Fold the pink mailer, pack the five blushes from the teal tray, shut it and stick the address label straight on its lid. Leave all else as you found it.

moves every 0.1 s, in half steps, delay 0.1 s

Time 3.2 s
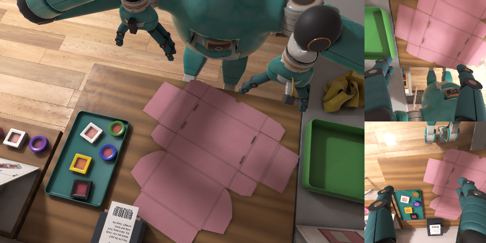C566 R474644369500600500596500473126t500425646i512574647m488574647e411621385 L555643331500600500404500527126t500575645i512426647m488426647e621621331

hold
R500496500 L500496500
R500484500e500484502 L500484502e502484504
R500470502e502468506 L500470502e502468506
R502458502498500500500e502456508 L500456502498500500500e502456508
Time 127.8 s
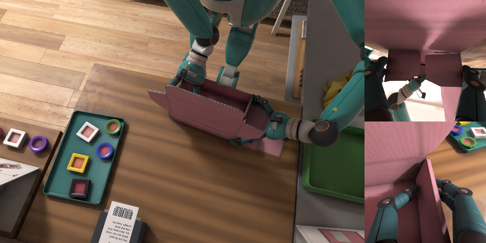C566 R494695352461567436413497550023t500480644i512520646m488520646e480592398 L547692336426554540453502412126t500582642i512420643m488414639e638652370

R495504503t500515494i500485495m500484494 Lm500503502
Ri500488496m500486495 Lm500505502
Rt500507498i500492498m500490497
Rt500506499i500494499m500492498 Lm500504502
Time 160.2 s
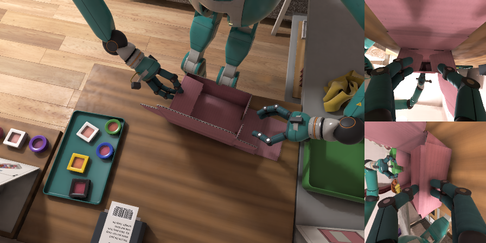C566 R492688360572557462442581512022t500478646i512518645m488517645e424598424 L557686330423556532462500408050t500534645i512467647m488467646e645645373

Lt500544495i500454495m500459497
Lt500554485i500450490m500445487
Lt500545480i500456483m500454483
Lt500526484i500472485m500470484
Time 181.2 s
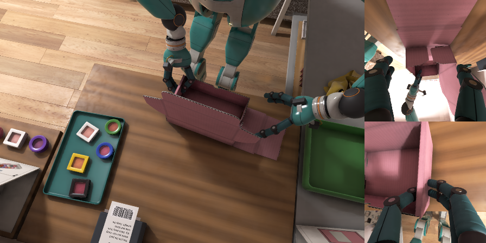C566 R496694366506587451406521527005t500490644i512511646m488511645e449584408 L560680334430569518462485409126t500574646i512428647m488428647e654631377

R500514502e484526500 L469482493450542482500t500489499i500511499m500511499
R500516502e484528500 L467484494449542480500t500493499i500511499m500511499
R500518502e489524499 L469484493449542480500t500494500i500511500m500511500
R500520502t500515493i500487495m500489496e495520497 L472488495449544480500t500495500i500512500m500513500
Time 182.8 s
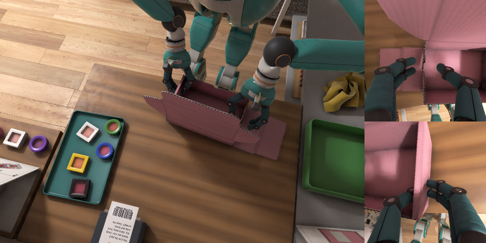C566 R496696366505587450406521527003t500488644i512509643m488509643e445589408 L543679331480592468409494540042t500532645i512474646m488473646e630630355

Lt500499500i500499500m500501500
Lt500502501m500497501
L500502498
L499522496500498498500
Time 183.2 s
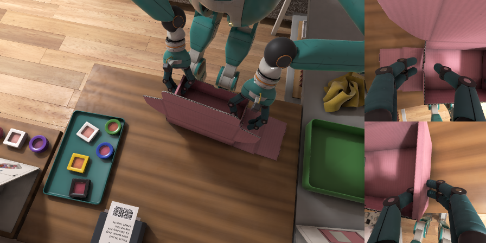C566 R496696366505587450406521527003t500488644i512509643m488509643e445589408 L544679331479592468409493541036t500528645i512475646m488475646e631630355

L499546494499498496500
L496558493499498496500
L496556493499498496500
L497538495
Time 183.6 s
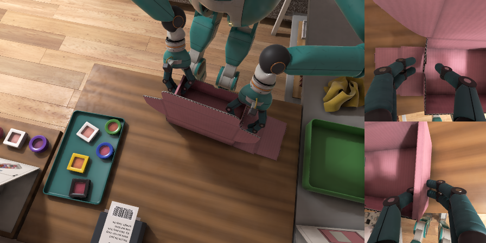C566 R496696366505587450406521527003t500489644i512509643m488509643e445589408 L543686330481593467408496540039t500529646i512473646m488473647e629634356

hold
hold
hold
Lt500495500i500504501m500506500
hold
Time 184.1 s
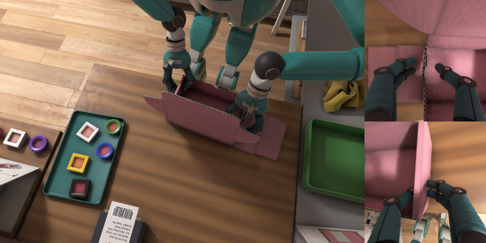C566 R496696366505587450406521527003t500489644i512509643m488509643e445589408 L543691330483593467408497539039t500529646i512473646m488473647e628637356

Lt500495500i500505500m500506500
Lt500495500i500506500m500506500
Lt500495500i500506500m500506500
Lt500495500i500506500m500506500
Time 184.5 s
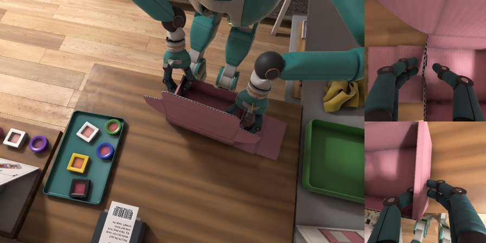C566 R496696366505587450406521527003t500488644i512509643m488509643e445589408 L543691330483593467408497539027t500523646i512478647m488479647e628637356

Lt500495500i500506500m500506500
Lt500495500i500506500m500506500
Lt500495500i500506500m500506500
Lt500495500i500506500m500506500
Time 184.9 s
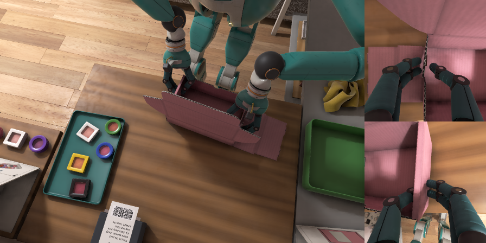C566 R496696366505587450406521527003t500488644i512509643m488509643e445589408 L543691330483593467408497539014t500516646i512485647m488486647e628637356

Lt500495500i500506500m500506500
Lt500495500i500506499m500506499
Lt500495500i500506499
Lt500497499i500503499
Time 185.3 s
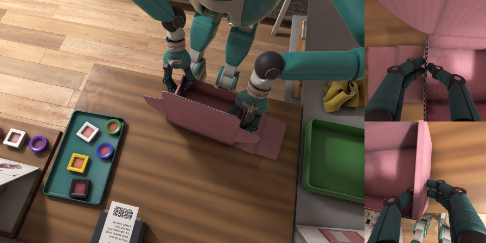C566 R496696366505587450406521527003t500488644i512509643m488509643e445589408 L543691330483593467408497539001t500511646i512492647m488493647e628637356

Lt500488494i500509496m500510495
Lt500481489i500515492m500516492
Lt500478487i500518491m500519490
hold
hold
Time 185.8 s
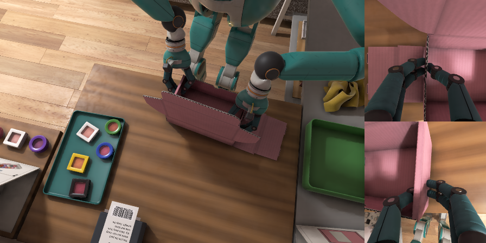C566 R496696366505587450406521527003t500489644i512509643m488509643e445589408 L543691329483593467408497539000t500508645i512494646m488494646e628637356

L502506500494500501500
L502510501491500504500
L503514503489500505500
L503516505489500505500
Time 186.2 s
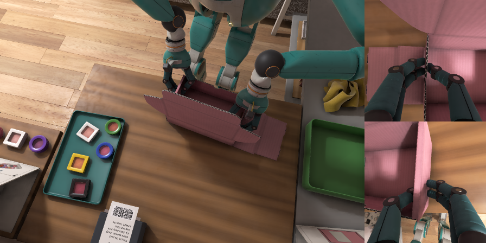C566 R496696366505587450406521527003t500488644i512509643m488509643e445589408 L543692330481591462408497539000t500508645i512494646m488494646e629637357

L503516503489500505500
L503518503491500504500
hold
hold
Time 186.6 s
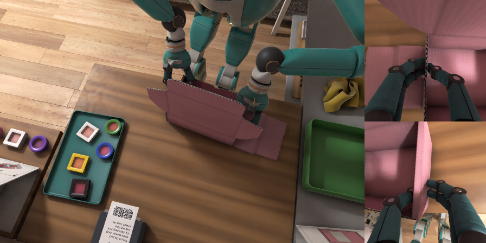C566 R496696366505587450406521527003t500488644i512509643m488509643e445589408 L543693331478586455408497539000t500508645i512494646m488494646e631639359

L502512500500500500500
hold
hold
hold
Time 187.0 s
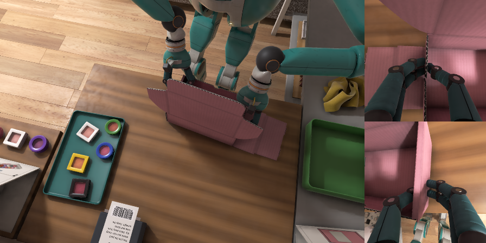C566 R496696366505587450406521527003t500488644i512509643m488509643e446589408 L543693331477586454408497539000t500509645i512494646m488494646e632640359

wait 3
L501508498t500489495i500509496m500509496
Lt500499500i500501500m500501500
L500506498t500501500i500499500m500499500
L500500498t500502500i500497500m500497500
L501476498506502499500t500503500i500496500m500496500
L501448498510502499500t500505500i500494500m500494500
L498434499511500503500t500504500
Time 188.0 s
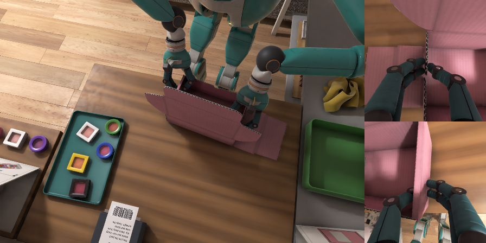C566 R496696366505587450406521527003t500488644i512509643m488509643e445589408 L543691331478587456408497540003t500512645i512491647m488491646e631638358

L488438503514494507500t500502500
L468454512519476518500m500498500
L450470521524460531500
L438480526526452537500
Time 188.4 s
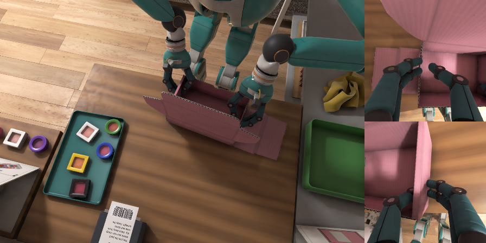C566 R496696366505587450406521527003t500488644i512509643m488509643e445589408 L540678333474589463406486532012t500515645i512486647m488487647e630633356

L438484526526450537500
L435486527526450537500
L432488525526450537500
L425490523530450536500
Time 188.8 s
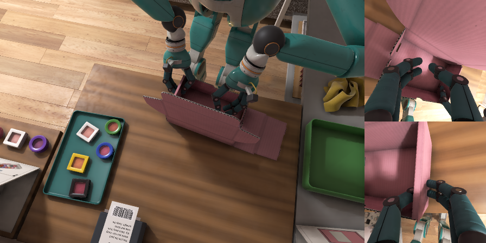C566 R496696366505587450406521527003t500488644i512509643m488509643e446589408 L527674339462587469409458493012t500515645i512486647m488486647e622642355

L419494521532452535500
L412500518534454535500
L409502515534454535500
L409502515534454535500
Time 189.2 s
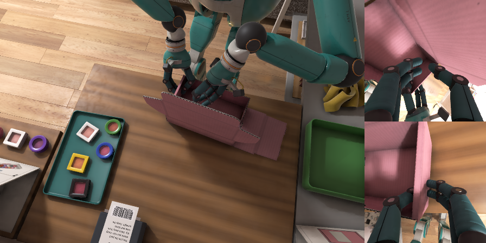C566 R496696366505587450406521527003t500488644i512509643m488509643e446589408 L509672344450582473433444452012t500515645i512486647m488486647e607654355

L411502516533456533500
L430514516525468525500
L453526512512484514500
L479522505503494505500
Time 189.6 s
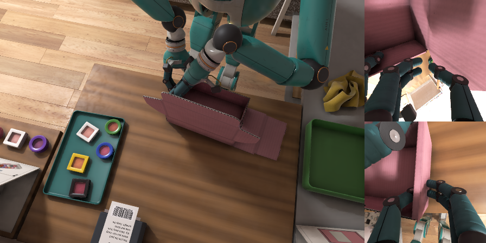C566 R496696366505587450406521527003t500488644i512509643m488509643e446589408 L491673348440576475464446424012t500515645i512486647m488486647e592665361

L494510500
hold
hold
hold
L501506498
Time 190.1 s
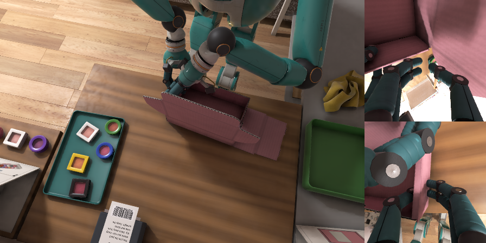C566 R496696366505587450406521527003t500488644i512509643m488509643e446589408 L488675349439575474467447422012t500515645i512486647m488486647e590667362

L501510498
L501514498
L500512498
L500512498
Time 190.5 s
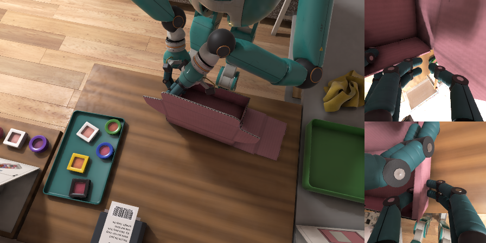C566 R496696366505587450406521527003t500488644i512509643m488509643e445589408 L488677349439575474467447422012t500515645i512486647m488486647e591668363

L500512498
L501512498
L501514496
L499516496i500496502
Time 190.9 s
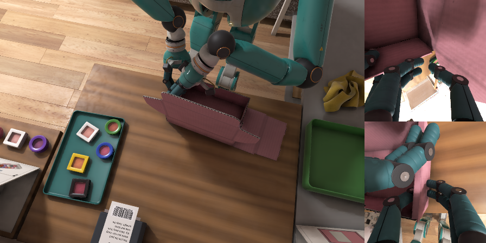C566 R496696366505587450406521527003t500488644i512509643m488509643e445589408 L488678349439575474467447422010t500515645i512490645m488486647e591669364

L499518496i500494503
L499520496502500500500i500492503
Li500489504
Li500486505
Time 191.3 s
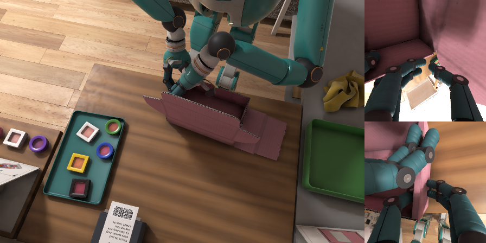C566 R496696366505587450406521527004t500488644i512509643m488509643e446589408 L488679349439575475467447422008t500515645i512494643m488486647e592669364

Li500484506
Li500482507
Li500481507
Li500479508
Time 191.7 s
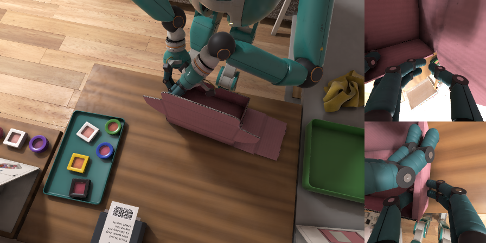C566 R496696366505587450406521527004t500488644i512509643m488509643e445589408 L488679349439575475468447422008t500515645i512494643m488486647e592669364

Li500478508
L497516495507500496500i500476508
L496518493515498492500i500475508
L494518493518498489500i500474508
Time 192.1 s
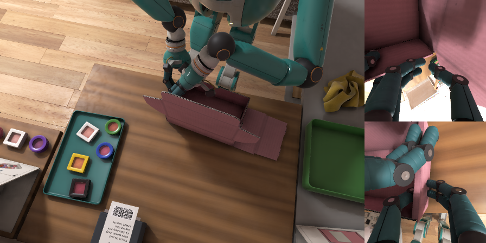C566 R496696366505587450406521527004t500488644i512509643m488509643e445589408 L488679348440576476467449420009t500515645i512492644m488486647e591669364

L494520493518498489500i500473507
L494520493518500489500i500472507
R504524501 L496522493520500489500i500471507
L496524493516498492500i500470507
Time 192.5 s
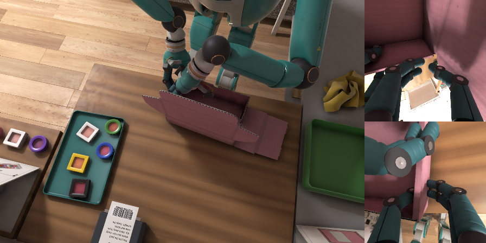C566 R496696366505587450406521528004t500488644i512509643m488509643e445589408 L488679348445582485464461415010t500515645i512491645m488486647e587666361

L497526495513498493500i500470507
L497530497511500493500i500469507
L498534499i500468507
L500536498507500496500
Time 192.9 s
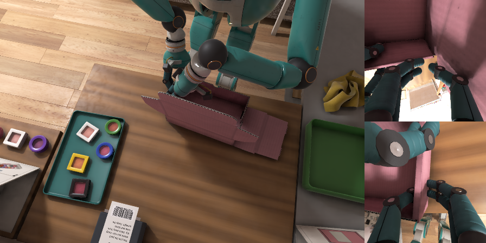C566 R496696366505587450406521528004t500488644i512509643m488509643e445589408 L487679347449585491464469412010t500515645i512490644m488486647e584664360

L499538496507500496500i500466508
L497538497i500464509
Li500463509
L499538496
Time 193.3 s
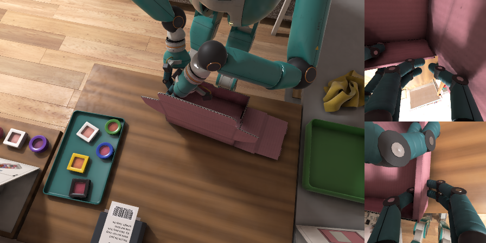C566 R496696366505587450406521528004t500488644i512509643m488509643e445590408 L487679347449586492463470412009t500515645i512491643m488486647e584664360

hold
Li500462508
Li500461508
L499536496t500503500i500458507m500497500
L500522498t500513500i500447504m500489500
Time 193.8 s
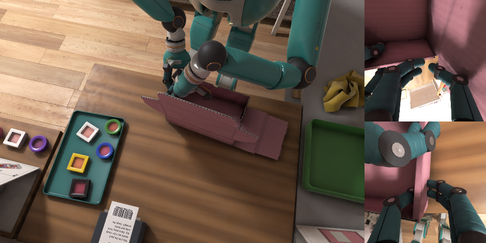C566 R496696366505587450406521528004t500488644i512509643m488509643e445590408 L487679347449586492464470412009t500515645i512491643m488486647e584664360

L504502501t500518500i500442502m500487500
L529480507505502503500t500517499i500440500
L560462510502504510500t500512499i500449498
L591458500503504512500t500507499i500472495
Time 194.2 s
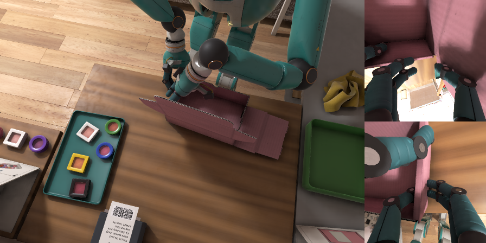C566 R496696366505587451406522528004t500488644i512509643m488509643e445589408 L490676348449586493463471412048t500531645i512458648m488475647e585663359

L608460485505506511500t500491499i500519501m500505499
L615474473506508507500t500500501i500512503m500499500
L617484466507508504500t500496501i500511502
L619488464509508502500t500498501i500510500
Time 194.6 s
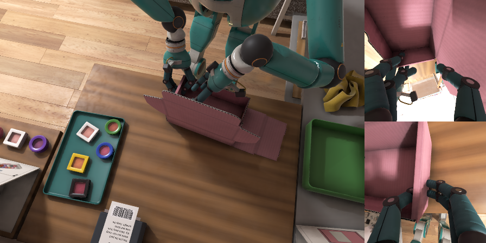C566 R496696366505587451406521527004t500488644i512509643m488509643e446589408 L511668346443582497462470412054t500531645i512446646m488475646e606662360

L618490462511508501500i500511500e590486531
L618490460509508502500i500512500e579486534
R503522503501500498500 L616492462509508502500i500512500e572484533
R501522504500500492500 L610494462509508504500i500512500e561482530
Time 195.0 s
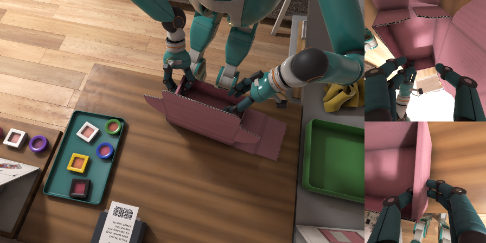C566 R496696366505587451406521527004t500488644i512509643m488509643e446589408 L536665338441580506457474413048t500530646i512456647m488472646e626659367

R499522504496498483500 L599498460507506504500i500512500e548486527
R497522505494498477500e428566533 L593498460505506505500t500493498i500503499m500505499e538486521
R495522503494500477500e422578542 L591500460505506505500t500499500i500502500m500500501
R495520503494500477500e428580549 L591502460505506505500t500501500i500503500m500499500e541466514
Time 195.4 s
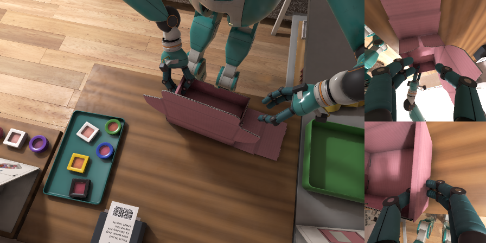C566 R496697366514584447409531526004t500487645i512508643m488509643e437595412 L559663330438577513454477414040t500528645i512469647m488473646e638655373

R497520503492500475500e435580554 L593504460505506505500e538460511
R497520503492500475500e442580556 L583528462506504507500e524482513
R497520503492500477500e450576556 L567554471506502509500e520492515
R498518500496498483500e469556539 L541550483503502505500e517492512
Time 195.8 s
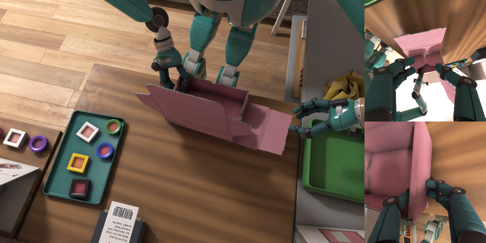C566 R495697367526577442415547524004t500487645i512508643m488509643e423609423 L578664322435573518452477415040t500528645i512471647m488472646e645650376

Re488532517 L516522492
L503506497
hold
hold
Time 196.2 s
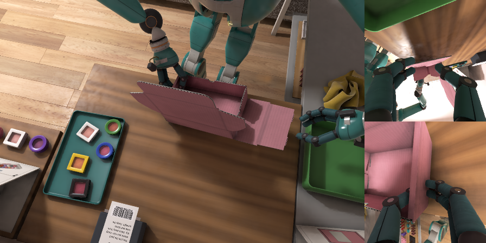C566 R494697367532573440418554522004t500487645i512507643m488508643e418614429 L583670320433571519451477416040t500529645i512472647m488472646e647648377

hold
hold
L498538499
L496574501
L487584505
